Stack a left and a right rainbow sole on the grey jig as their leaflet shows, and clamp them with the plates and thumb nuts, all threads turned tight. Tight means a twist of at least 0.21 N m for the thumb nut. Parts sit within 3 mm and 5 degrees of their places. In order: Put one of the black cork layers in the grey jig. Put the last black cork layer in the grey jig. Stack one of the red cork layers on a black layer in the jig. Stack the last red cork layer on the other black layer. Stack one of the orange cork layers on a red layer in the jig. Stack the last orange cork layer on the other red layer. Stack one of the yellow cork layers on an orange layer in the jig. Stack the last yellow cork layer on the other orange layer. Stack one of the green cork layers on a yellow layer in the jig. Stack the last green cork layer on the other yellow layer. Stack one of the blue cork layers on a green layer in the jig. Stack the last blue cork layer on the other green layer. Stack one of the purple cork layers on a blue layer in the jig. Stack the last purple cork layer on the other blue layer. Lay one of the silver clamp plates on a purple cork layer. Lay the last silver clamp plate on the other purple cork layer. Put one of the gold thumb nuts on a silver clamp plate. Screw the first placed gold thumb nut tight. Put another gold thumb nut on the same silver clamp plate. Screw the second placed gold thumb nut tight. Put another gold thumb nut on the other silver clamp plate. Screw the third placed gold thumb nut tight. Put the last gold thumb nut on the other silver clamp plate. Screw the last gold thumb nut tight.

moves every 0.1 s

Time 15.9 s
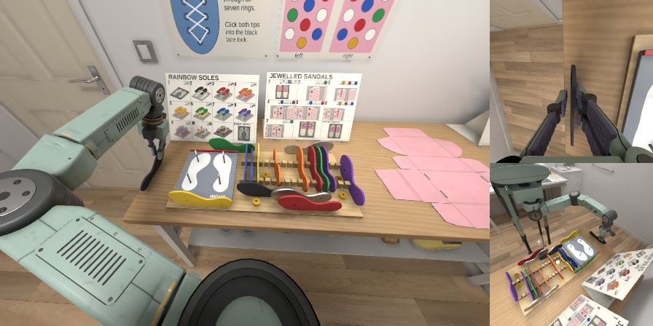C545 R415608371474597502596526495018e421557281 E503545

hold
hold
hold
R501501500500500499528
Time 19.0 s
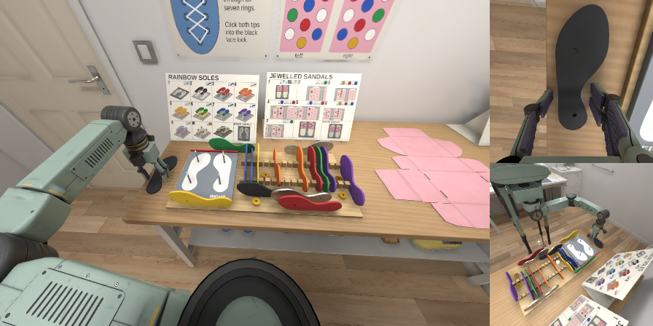C545 R415621353500600500600500502062e413569263 E503545

R501500500500500500460
R500501500500500500460
R500501500500500500460
R500501500500500500490
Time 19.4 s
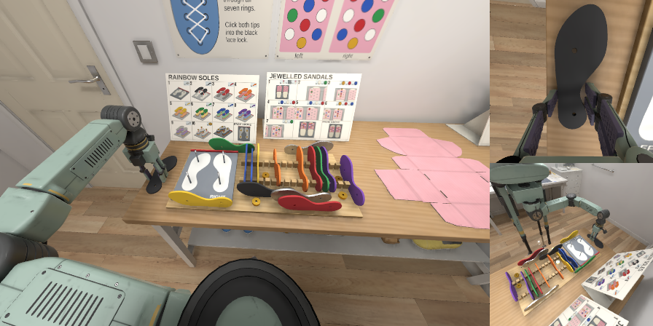C545 R415621353500600500600500502047e413569263 E503545

R500501500500500500490
R500501500500500500490
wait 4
R500491500
R500479500
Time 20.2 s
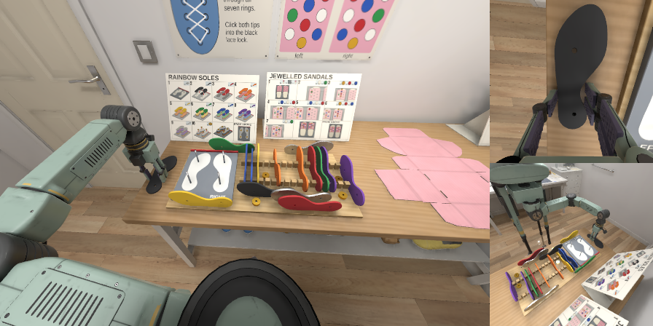C545 R415620352500600500600500502046e413569263 E503545

R500461500
R502450500
R514450501500501500500
R529458501500502500500
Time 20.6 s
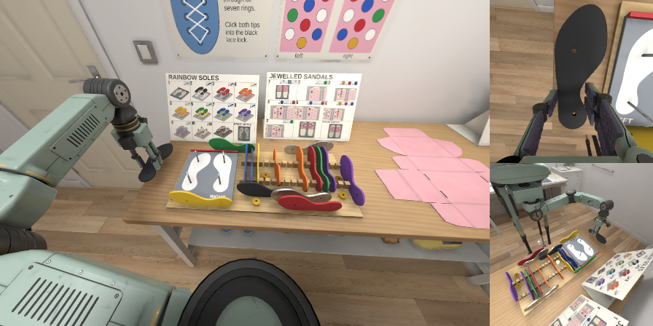C545 R418601353500600500600500502046e415559264 E503545

R546476500499503500500
R557492500499503500500
R558500500500503499500
R553501500500503499500
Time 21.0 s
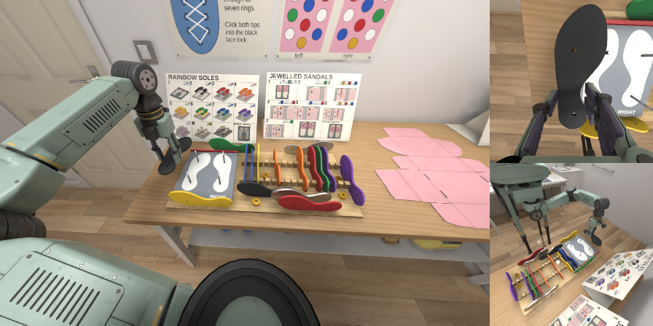C545 R439595353499600500600501497046e417554267 E503545

R538505500500503499500
R521510501
R508509500
R502503500
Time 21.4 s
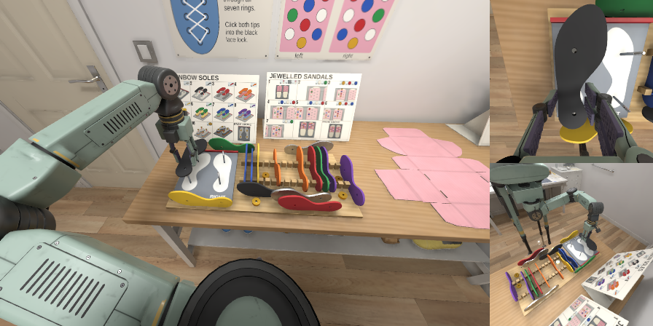C545 R450598353500600500600500495046e418554270 E503545

hold
hold
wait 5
R501501499
R501501498500501500500
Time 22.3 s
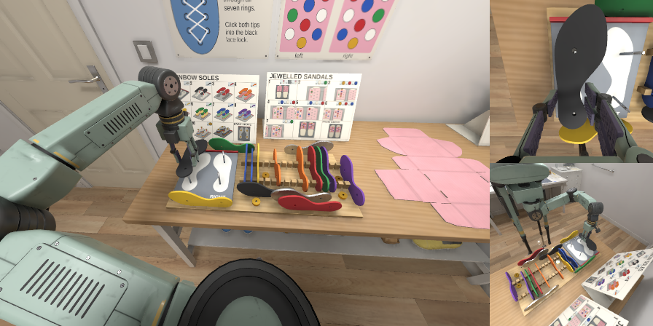C545 R451598352500600500600500495046e418555270 E503545

R501501498
hold
hold
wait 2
R500504500
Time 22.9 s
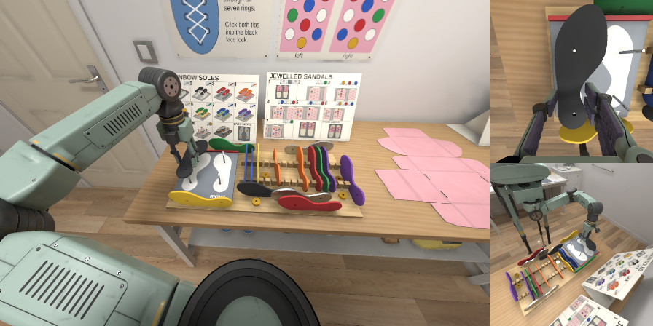C545 R451598352500600500600500494046e418555270 E503545

R500507500
hold
hold
hold
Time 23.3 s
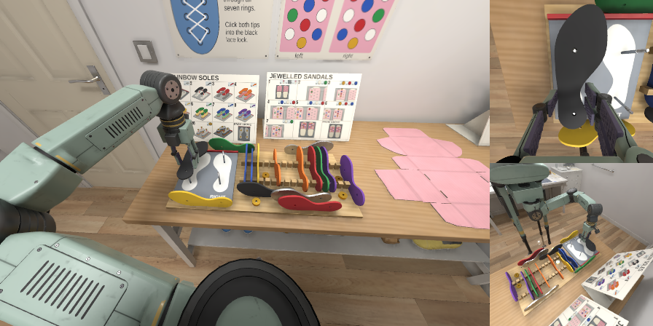C545 R451600352500600500600500494046e417556270 E503545

R500505500501501500500
R501510500
R500512500
R500510500
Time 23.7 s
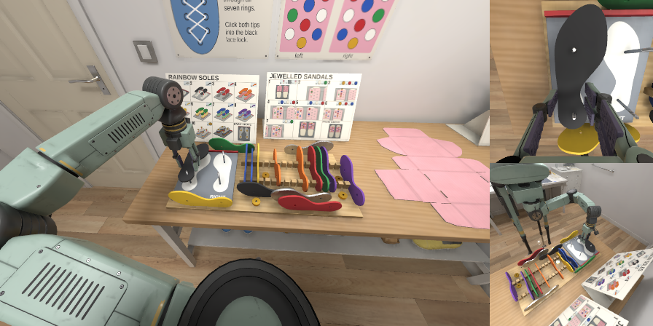C545 R451604352500600501600500493046e417557269 E503545

R500506500
hold
hold
R500511500
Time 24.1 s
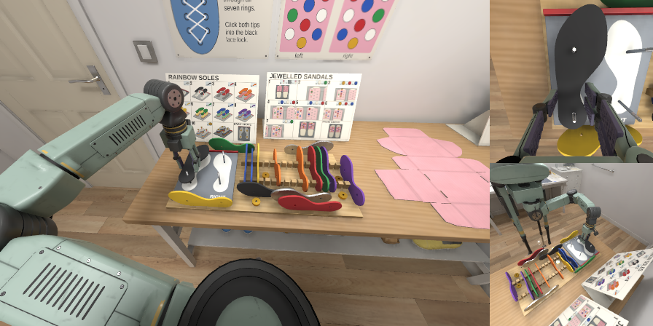C545 R451605352500600501600500493046e417558269 E503545

R500522500
R500525500
R500521500
R500512499
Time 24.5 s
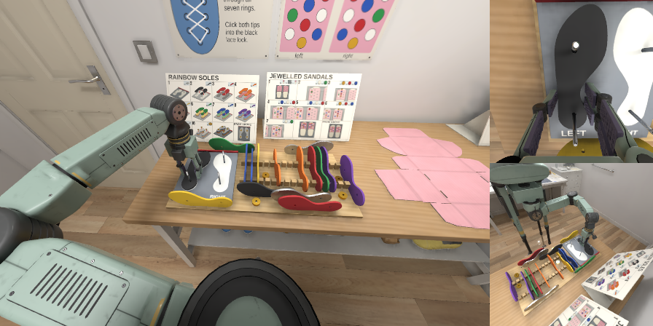C545 R451615352500600501600500493046e416562269 E503545

R500504500
hold
hold
R500502500500500500510
hold
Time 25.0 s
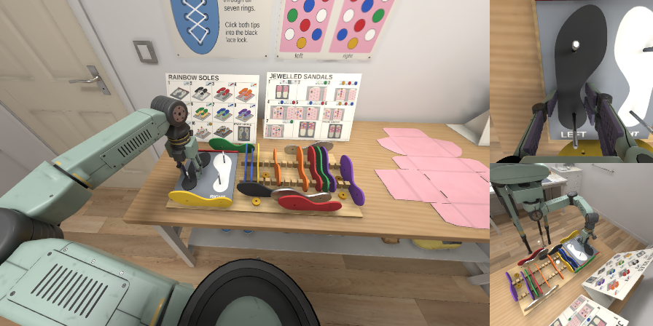C545 R451615352500600501600500493049e415563269 E503545

hold
R500501500
hold
hold
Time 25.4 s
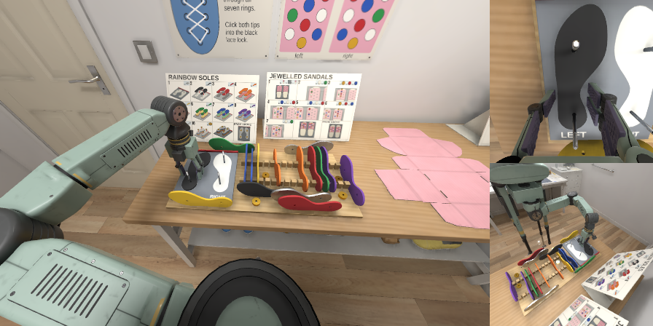C545 R451615352500600501600500493056e415563269 E503545

R500490500
R500477500e502492501
R500460500
R503450499500498500460
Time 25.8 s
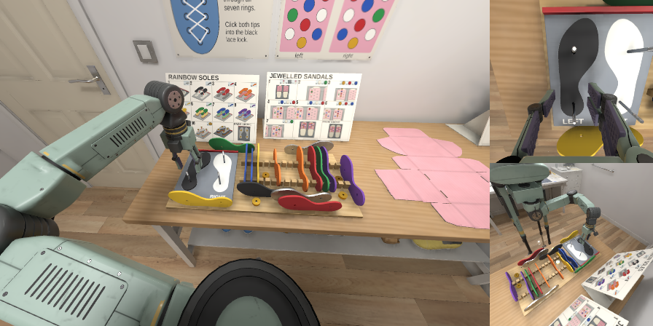C545 R451603352500600501600500493056e416559269 E503545

R514455494500487501460
R526467489499475500460
R534483485499467500462
R537495484500465500500
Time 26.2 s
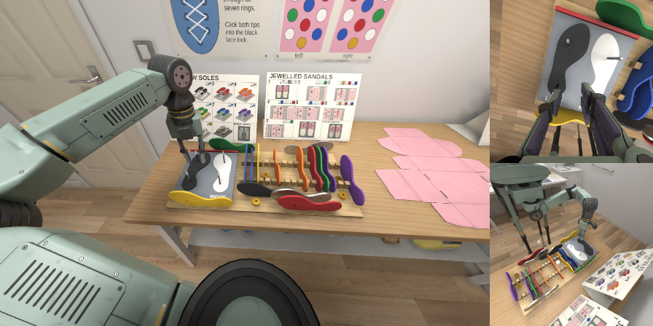C545 R462591347499600501595501530029e420548269 E503545

R538500483500464500500e507482498
R537501484500464499500e504493504
R538501484500464499500e502502509
R538500484500464499500e503501510
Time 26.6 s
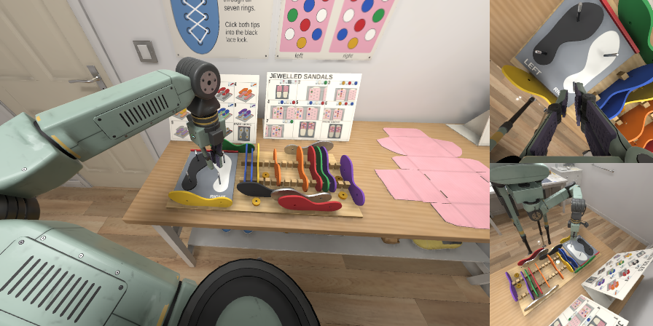C545 R478591340499600501567500574012e422543270 E503545

R538500483499464499500e505498512
R537500484499464499500e505497513
R537503484500464499500e505501517
R533505486500468499500e506498514
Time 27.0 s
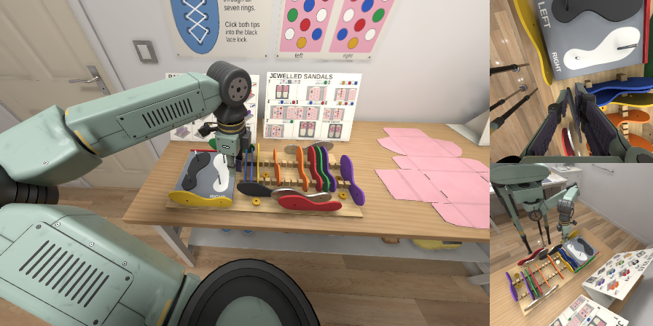C545 R494592333499600501521500598012e424542275 E503545

R522511490500478499500e503504512
R511515495499488499500e498514512
R504511498e497515509
R501504500
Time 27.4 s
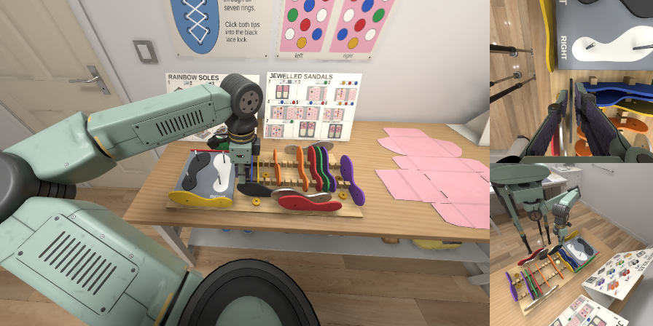C545 R499597331500600500505500600012e425546280 E503545

hold
hold
hold
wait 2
R500505500
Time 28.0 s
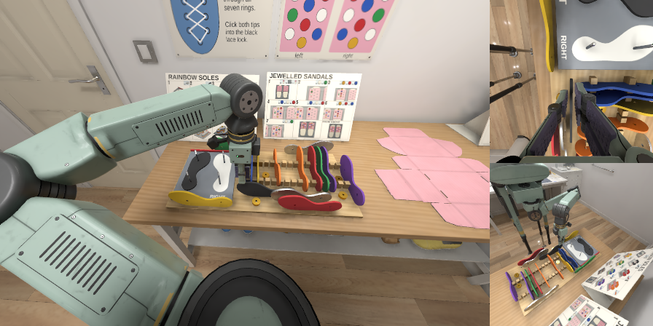C545 R499597331500600500505500600012e425546280 E503545

R500510500
R500514500
R500516500
R500516500
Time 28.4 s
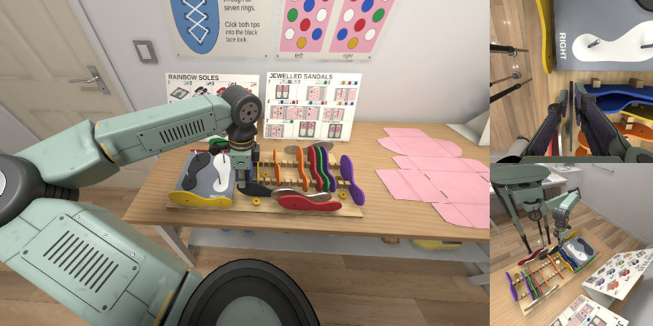C545 R499603331500600500505500600012e424548281 E503545

R500514500
R500508499
hold
hold
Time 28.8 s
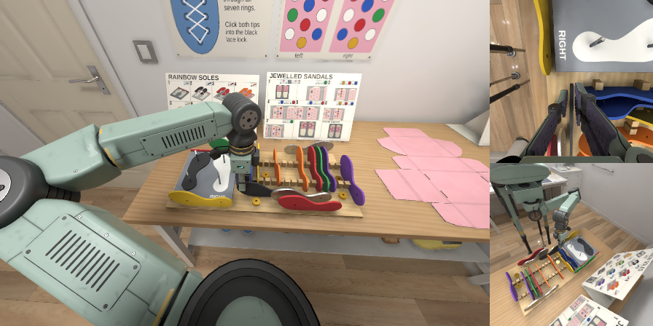C545 R499606331500600500505500600012e424549281 E503545

R500500500501500500488
hold
hold
hold
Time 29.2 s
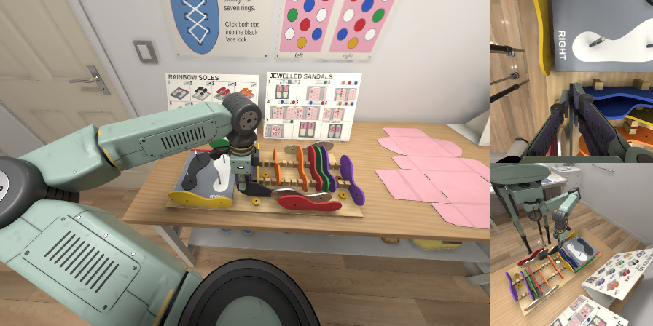C545 R499606331500600500505499600006e423549280 E503545

hold
hold
hold
hold
R500489501
